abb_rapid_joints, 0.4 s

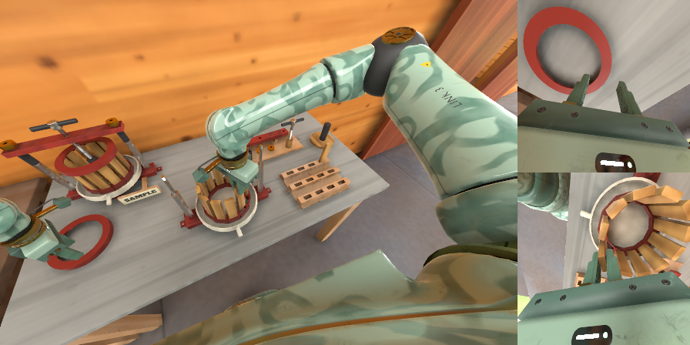R joints 106 20 -112 108 117 -83 -17, 410 -58 971, 0 0 -100, 81 58 0, 11. L joints 71 69 -88 92 103 -82 -7, 436 441 861, -1 1 -100, -81 -58 0, 50. Torso joints 358. Base. Camera 131 -24 1388, 59 -20 -78, -32 -95 0
T_ROB_R: MoveAbsJ [105.8,20.4,-111.9,107.8,117.1,-82.6,-16.7], vmax, fine, tool0;
T_ROB_R: g_MoveTo 11.3;
T_ROB_L: MoveAbsJ [70.9,69.2,-88.3,91.8,103.3,-81.9,-6.6], vmax, fine, tool0;
T_ROB_L: g_MoveTo 50.0;
Set_torso [357.5];
Set_base [0.0,0.0,0.0];

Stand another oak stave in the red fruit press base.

T_ROB_R: MoveAbsJ [104.9,20.5,-112.3,107.7,115.9,-82.0,-16.7], vmax, fine, tool0;
T_ROB_R: g_MoveTo 0.3;
